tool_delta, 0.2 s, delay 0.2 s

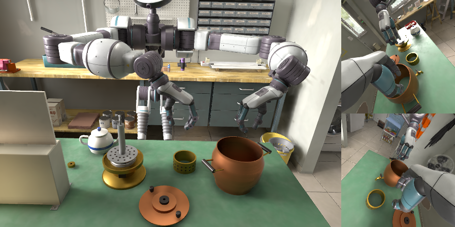R 46 418 791, 0 100 -1, 97 -1 -26, 41, tips 21 27 153, 30 88 154, 6 89 154. L 320 428 792, -1 100 0, 96 1 27, 30, tips 22 -33 153, 30 -83 154, 6 -83 154. Base. Camera 1482, 1 43 90, 100 -2 0

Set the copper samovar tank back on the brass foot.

R482601516500500466501t500500500i500500500m500500500 L451526526499500509501t500500500i500500500m500500500 B500500500
